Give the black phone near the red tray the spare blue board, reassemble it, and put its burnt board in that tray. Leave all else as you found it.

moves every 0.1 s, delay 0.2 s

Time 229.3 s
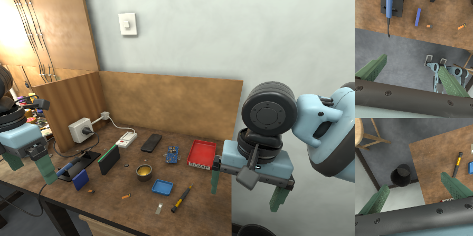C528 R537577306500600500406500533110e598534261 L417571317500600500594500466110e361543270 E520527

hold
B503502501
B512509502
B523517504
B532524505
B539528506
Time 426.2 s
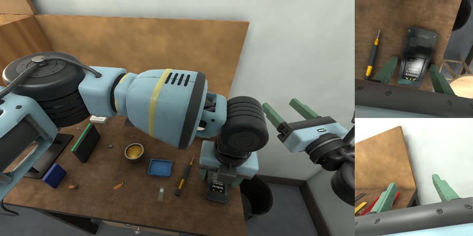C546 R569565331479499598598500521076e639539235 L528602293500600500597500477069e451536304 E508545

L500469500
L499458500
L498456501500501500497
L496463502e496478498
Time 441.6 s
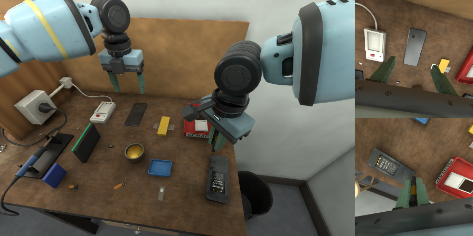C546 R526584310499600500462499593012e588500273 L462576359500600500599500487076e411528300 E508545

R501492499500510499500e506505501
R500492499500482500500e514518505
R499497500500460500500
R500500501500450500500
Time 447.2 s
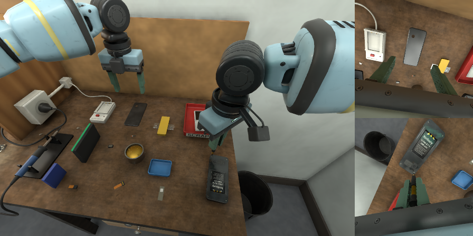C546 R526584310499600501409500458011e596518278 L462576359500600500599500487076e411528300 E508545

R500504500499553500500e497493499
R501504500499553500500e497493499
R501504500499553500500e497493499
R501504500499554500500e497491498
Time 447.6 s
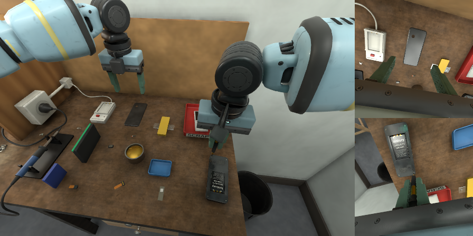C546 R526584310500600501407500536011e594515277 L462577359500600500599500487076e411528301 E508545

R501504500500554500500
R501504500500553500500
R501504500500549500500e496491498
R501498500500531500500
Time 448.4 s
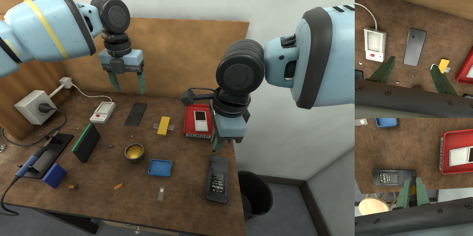C546 R527582310500600501491499600011e593509276 L462577359500600500599500487076e411528300 E508545

R500500500500448500500
R500499500500448500500
R501500500500448500500e503509502
R500500500500448500500
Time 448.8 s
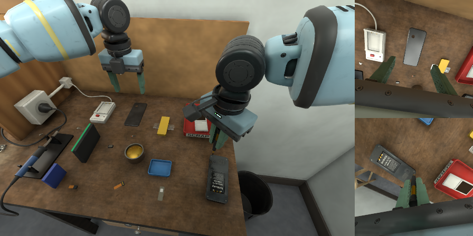C546 R526582310500600500425500566011e594514277 L462576359500600500599500487076e411528300 E508545

R499500500500448500500e502508502
R500501500501448500500
R500500500501448500500e504509501
R500500500500447500500e503508501
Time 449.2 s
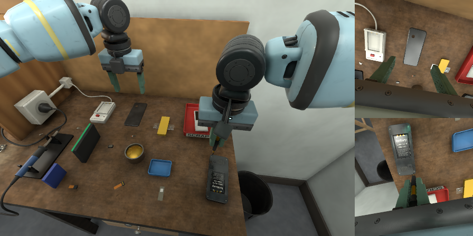C546 R527582310500600500400500492011e596518278 L462577359500600500599500487076e411528300 E508545

R500500500500447500500
R500500500500448500500e502507501
R500500500501448500500
R500500500501448500500e500504501
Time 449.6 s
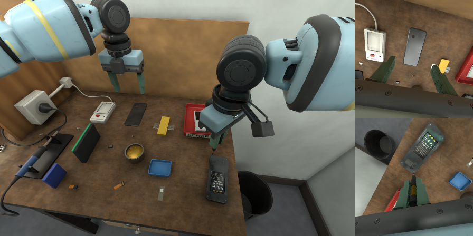C546 R527582310499600500437500423011e596521278 L462577359500600500599500487076e411528300 E508545

R500500500500448500500
R500500500500447500500
R500501500501447500500e500505501
R500500500501448500500
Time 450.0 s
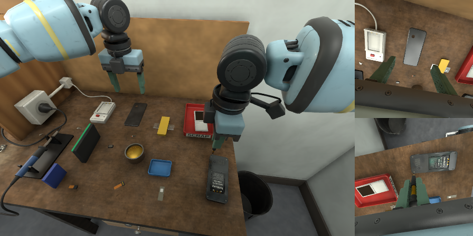C546 R527582310499600500511500401011e597525279 L462576359500600500599500487076e411528300 E508545

R500500500501448500500
R500500500500447500500e500505501
R500500500500447500500
R500500500501448500500
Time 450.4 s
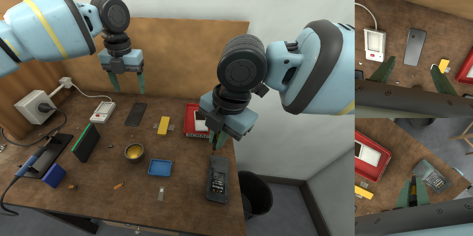C546 R527582310499600500579501439011e597527279 L462576359500600500599500487076e411528300 E508545

R500500500501448500500e500506501
R500500500500448500500
R499500500500447500500e499503501
R500500500501447500500
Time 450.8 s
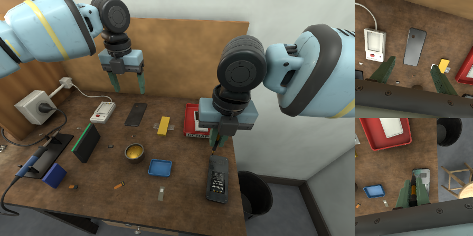C546 R527582310500600500599500514011e597530280 L462577359500600500599500487076e411528300 E508545

R500500500501451500500
R500500500500470500500e500500500
R500500500
R500500500500499500500
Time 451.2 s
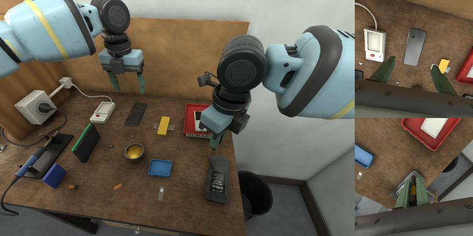C546 R527582310500600501563500577011e597531280 L462577359500600500599500487076e411528300 E508545

hold
R500501500
R500506500
R500511499500503500500
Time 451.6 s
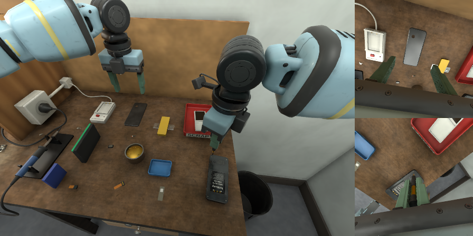C546 R527582310500600500561500579011e597530280 L462577359500600500599500487076e411528300 E508545

R500508499500522500500
R501504499499542500500
R501504500499551500500e502499499
R501504500499553500500e501496499
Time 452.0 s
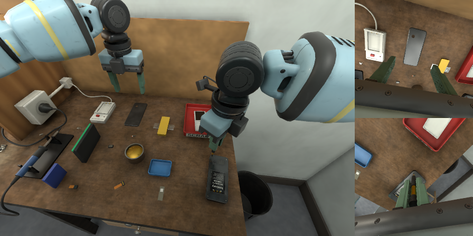C546 R527584310500600501583500556011e597532280 L462577359500600500599500487076e411528301 E508545

R501504500499553500500e501496499
R501504499499553499500e501496499
R501504499499553499500e499497500
R501504499499553499500e499496500
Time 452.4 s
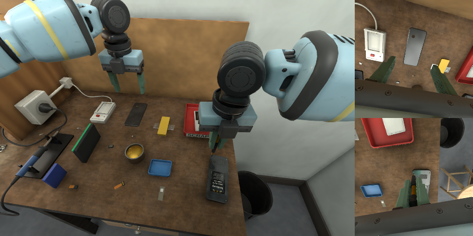C546 R527584310499600501598501480011e598529279 L462577359500600500599500487076e411528301 E508545

R501504500499554499500e499496500
R501504500498554499500e499497500 L500500500
R501504499498553499500e499497500
R501504499499553499500e499497500
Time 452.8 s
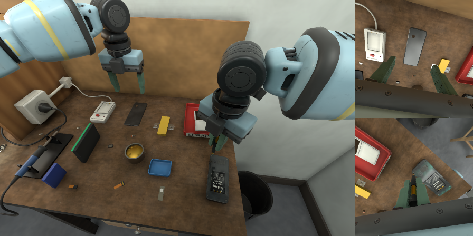C546 R526584310499600501553501415011e598527279 L462576359500600500599500487076e411528300 E508545

R501504499499553499500e499496500
R501504499498553499500e499495499
R501504499498553500500e498496500
R500504500499554500500e498496500
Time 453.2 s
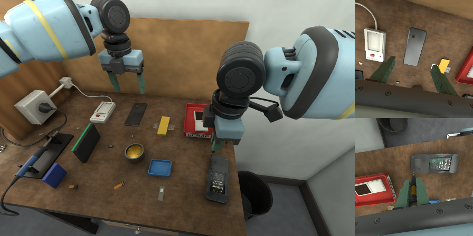C546 R526584310499600501476501403012e597525279 L462577359500600500599500487076e411528300 E508545

R500504500498554499500e497494500
R500504500498553500500e497494500
R501504499499553500500e499494499
R501504499499553500500e500496499
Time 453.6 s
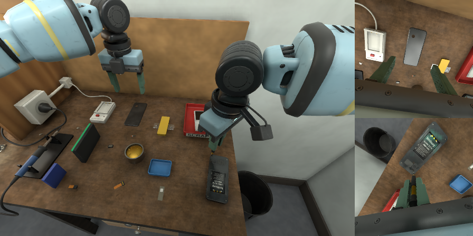C546 R526584310499600500414500450011e596522279 L462576359500600500599500487076e411528300 E508545

R501504500499553500500e498497500
R500504501499554500500e498493499
R501504500499554500500e497492499
R501504500499553500500e498494499
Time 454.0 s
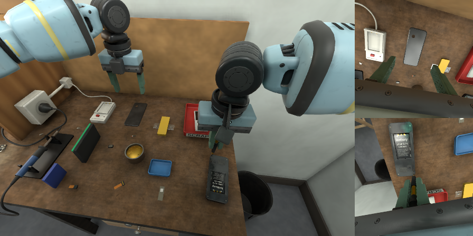C546 R526584310499600500404499527011e596519278 L461577359500600500599500487076e411528300 E508545

R501504500499553499500e498494499
R501504500499553499500e497493499
R501504500500553499500e497493499
R501503500500550499500e496492499
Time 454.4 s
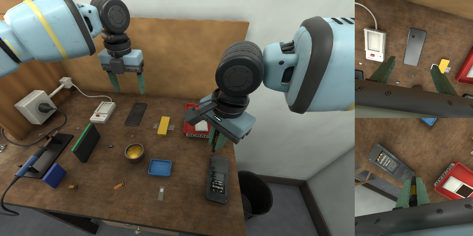C546 R526584310499600500453499588011e595515277 L462576359500600500599500487076e411528300 E508545

R501498500499531500500
R501493500499507500500
R501492500500480500500
R500496500501458500500e502505501
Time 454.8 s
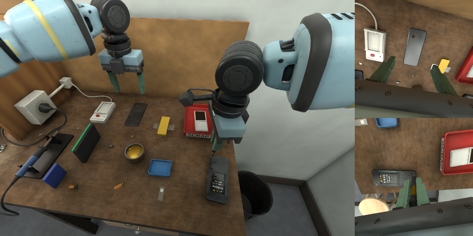C546 R527583310499600500496500600011e594513277 L461577359500600500599500487076e411528300 E508545

R500500500501449500500e501507502
R500500500500448500500
R500500500500448500500
R500500500500448500500e503507501
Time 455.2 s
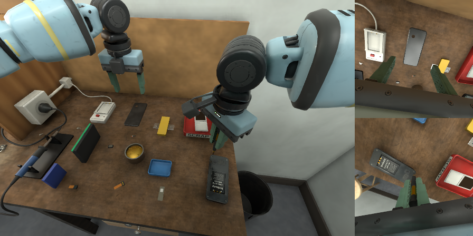C546 R527582310499600500432500573011e595516277 L461577359500600500599500487076e411528300 E508545

R500500500500448500500
R500500500501447500500
R500500500501447500500e502507501
R500500500500448500500
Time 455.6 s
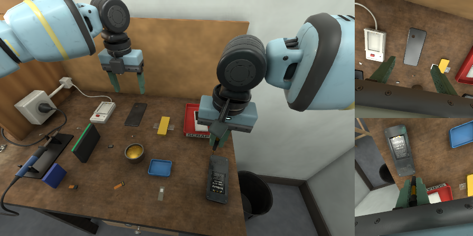C546 R527582310499600500400499502011e596520278 L461577359500600500599500487076e411528300 E508545

R499500500500448500500e500507502
R500500500500447500500
R500500500501447500500e501506501
R500501500501448500500
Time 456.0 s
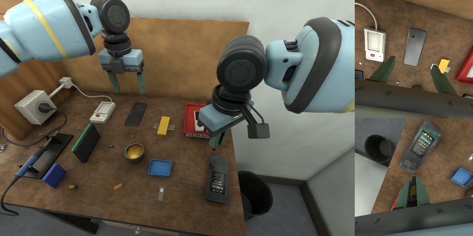C546 R527582310499600500429500429011e597524279 L461577359500600500599500487076e411528300 E508545

R500500500501447500500e500505501
R500500500500447500500
R500500500500448500500e500505501
R500500500501448500500
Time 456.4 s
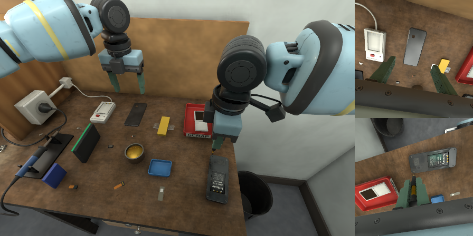C546 R527582310499600500502500400011e597526279 L461577359500600500599500487076e411528300 E508545

R500500500501447500500e499503501
R500500500500447500500
R499500500500448500500
R500500500501448500500e500506501
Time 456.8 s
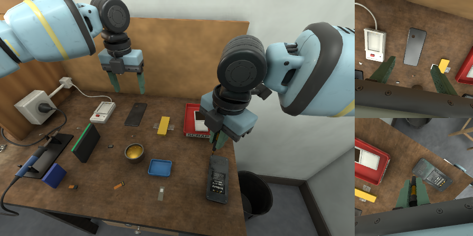C546 R527582310500600500573500432011e597528279 L461576359500600500599500487076e411528300 E508545

R500500500501447500500
R500500500500447500500e501503500
R500500500500447500500
R500500500501447500500e501504500
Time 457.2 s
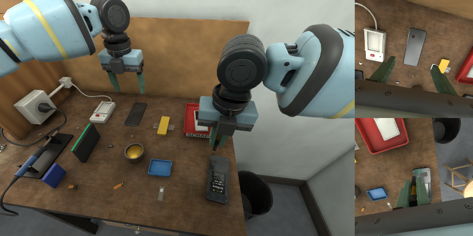C546 R527582310500600500600500506011e597530280 L461576358500600500599500487076e411528300 E508545

R500500500500448500500
R500500500500452500500e501503500
R500501500500470501500
R500500500500489500500
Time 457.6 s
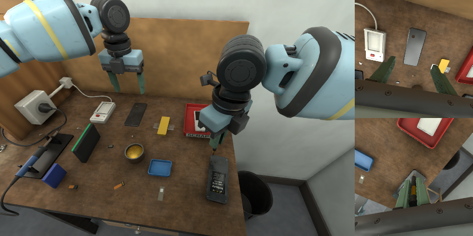C546 R527582310500600500567500574011e597532280 L461577359500600500599500487076e411528300 E508545

R500500500500498500500
hold
R500501500
R499506500
R499511500500504500500
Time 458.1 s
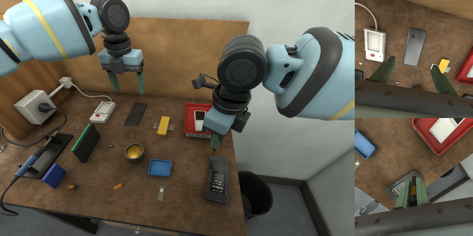C546 R527582310499600500559500580011e597532280 L461576358500600500599500487076e411528300 E508545

R500508500500522500500
R501504500500541500500e501496499
R502504499499549500500
R502504499499551500500
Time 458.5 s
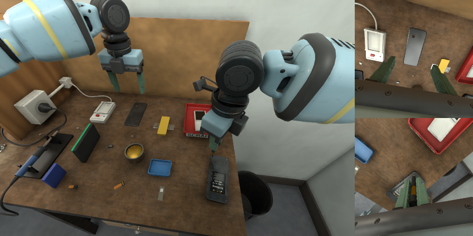C546 R526584310499600501576500565011e597533280 L461576359500600500599500487076e411528300 E508545

R501504499499552499500e500499500
R501504500499552499500e499496500
R501504500498552500500e501496499
R502504500499552500500e499497500
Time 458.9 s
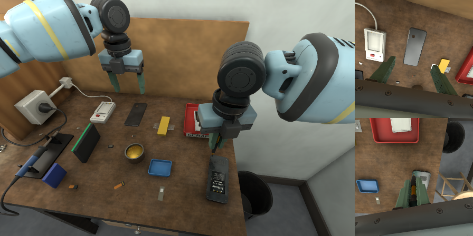C546 R527584310499600501600501493011e598531280 L461577359500600500599500487076e411528300 E508545

R501504499499552499500e500499500
R501504499499552499500e500499500
R501504499498551499500e499496500
R501504499498552500500e499497500
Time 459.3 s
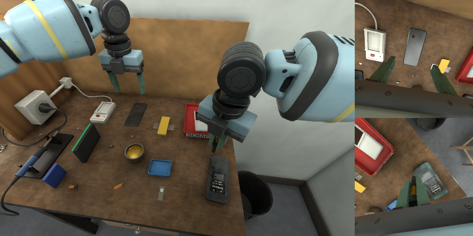C546 R527584310499600501566502425011e598530279 L461577359500600500599500487076e411528300 E508545

R501504499499552500500e499498500
R501503499499548499500e499497500
R501498499499530500500
R501492500499511500500
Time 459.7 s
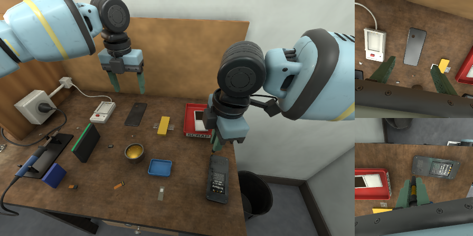C546 R527584310499600501495501400011e598528279 L462577359500600500599500487076e411528301 E508545

R500492500
hold
hold
hold
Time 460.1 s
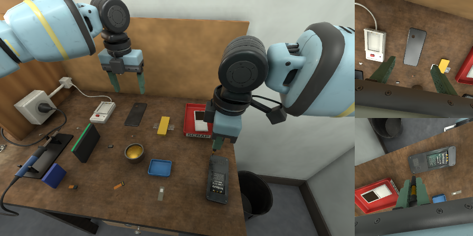C546 R527582310499600500477500403011e597527279 L461576359500600500599500487076e411528300 E508545

R509499499500492500500
R518499497500484500500
R522500496500481500500e518499490
R520500496500478500500
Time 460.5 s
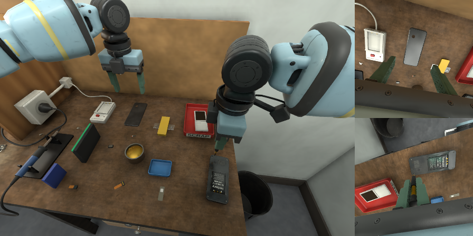C546 R531582309500600500489500401011e601527277 L461577359500600500599500487076e411528300 E508545

R512499498500467500500
R504500499500455500500
R500500500501450500500e499503501
R500500500501448500500
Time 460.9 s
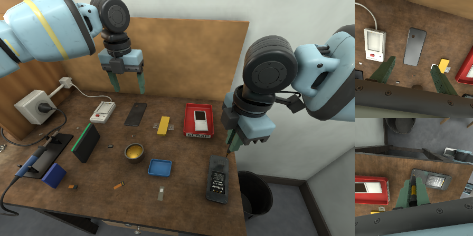C546 R536581308499600500538500408011e606529275 L461576359500600500599500487076e411528300 E508545

R500500500501448500500
R500500500500448500500e499503501
R500500501500448500500
R500500500501448500500
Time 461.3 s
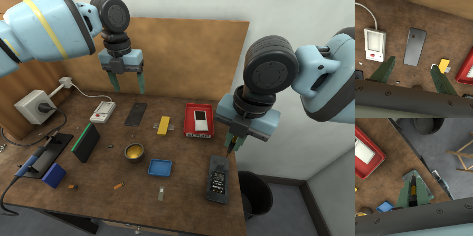C546 R536581308500600500593500462011e606530275 L461576359500600500599500487076e411528300 E508545

R500501500501448500500e501504500
R500500500500448500500
R500500500500448500500
R500500500500452500500e501503500
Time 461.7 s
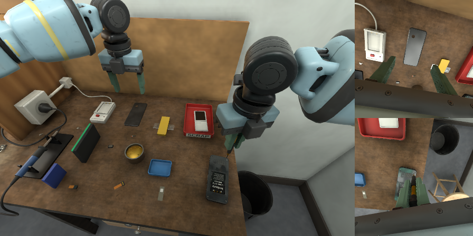C546 R536582308500600500592500540011e606532275 L461577359500600500599500487076e411528300 E508545

R500500500500470500500
hold
hold
hold
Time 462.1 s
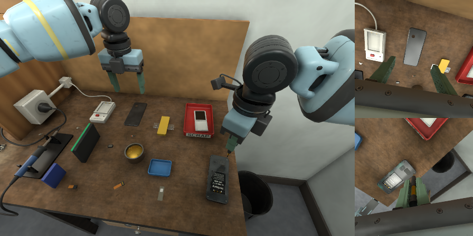C546 R536581308500600500564500577011e605533275 L461576358500600500599500487076e411528300 E508545

R501501500
R503502499
R502506499
R501510500500503500500
R500507500500521500500
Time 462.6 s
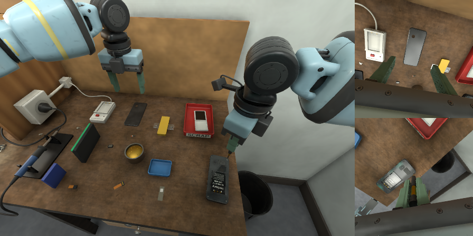C546 R537583308500600500564500577011e606534275 L461576358500600500599500487076e411528300 E508545

R501504499500542500500e503499498
R501504499500551500500e502495498
R502504498499553500500
R501504498499553500500
